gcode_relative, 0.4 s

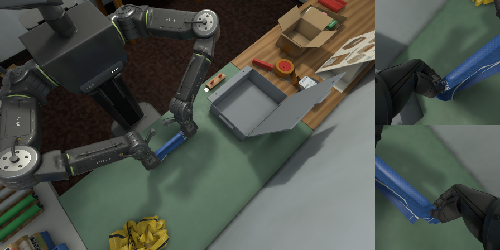R 479 -58 157, -36 0 -93, 93 1 -36, 1, tips 15 31 104, 17 45 105, 3 45 105, -11 41 102, -23 41 92. L 482 128 158, -35 0 -93, -93 0 35, 0, tips 15 -31 104, 17 -44 105, 3 -43 104, -11 -39 103, -23 -40 92. Base. Camera 690 -35 951, -26 23 -94, 67 74 -1

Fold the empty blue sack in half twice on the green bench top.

T1 G91 G1 X17.4 Y0.2 Z-23.6 A0.0 B-0.3 C-1.0 S0.0
T2 G91 G1 X23.9 Y0.4 Z-22.8 A0.0 B0.1 C-1.1 S0.0
